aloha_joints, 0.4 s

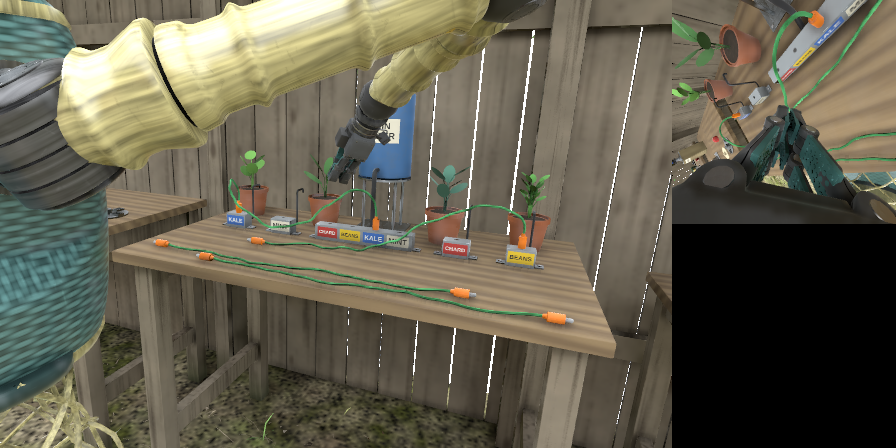R joints 122 43 54 107 -52 -38 81, 760 -71 215, 18 59 -79, -56 -60 -57, 2. Torso joints 615. Camera -117 -751 377, 76 60 -25, 62 -78 3
[2.124, 0.758, 0.949, 1.876, -0.910, -0.655, 1.406, 0.02, 0.615]

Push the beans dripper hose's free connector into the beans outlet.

[1.996, 0.660, 1.055, 1.825, -0.692, -0.702, 1.463, 0.05, 0.616]
